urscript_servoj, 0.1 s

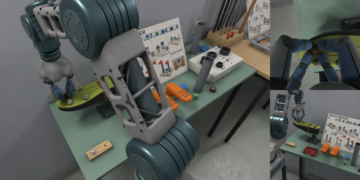R joints 1 -11 29 88 0 63 153, 649 76 185, 0 0 -100, -80 -60 0, 23, tips 0 -21 157, 21 0 157, 0 21 157, -21 0 157. Torso joints 583. Base. Camera 123 151 677, 56 -43 -71, -59 -81 2
servoj([0.0144, -0.2003, 0.5075, 1.5411, 0.0057, 1.0925, 2.6744])
rq_move(218)
set_thumb([0.000, -0.021, 0.157])
set_index([0.021, 0.000, 0.157])
set_middle([0.000, 0.021, 0.157])
set_ring([-0.021, 0.000, 0.157])
set_torso([0.583])
set_base([0.000, 0.000, 0.0000])

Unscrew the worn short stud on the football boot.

rq_move(231)
set_thumb([0.000, -0.017, 0.157])
set_index([0.016, 0.000, 0.157])
set_middle([0.000, 0.016, 0.157])
set_ring([-0.016, 0.000, 0.157])
set_base([0.000, 0.000, 0.0001])
